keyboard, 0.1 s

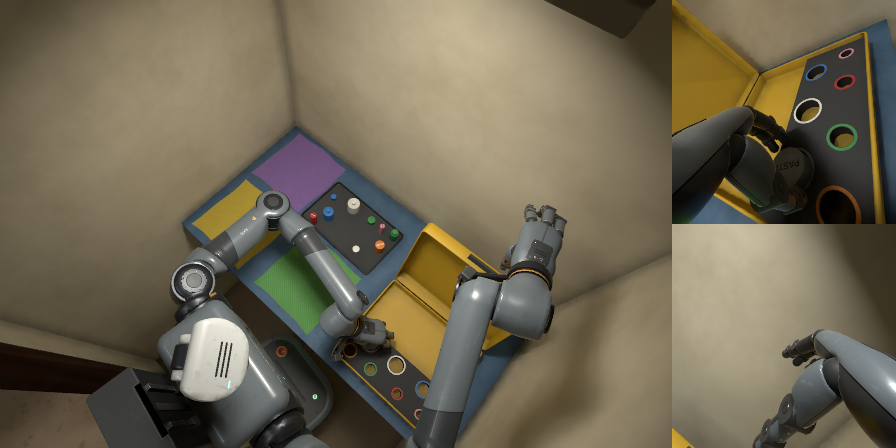R 352 696 294, 24 88 41, 46 -47 75, 96, tips 17 -13 122, 29 106 123, 6 107 125, -18 107 121. L 103 1211 183, 0 100 0, -100 0 4, 61, tips 17 -8 124, 27 -85 125, 6 -86 125, -13 -40 67. Camera 1261, 0 91 42, 100 0 0

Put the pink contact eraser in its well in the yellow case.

L> r6
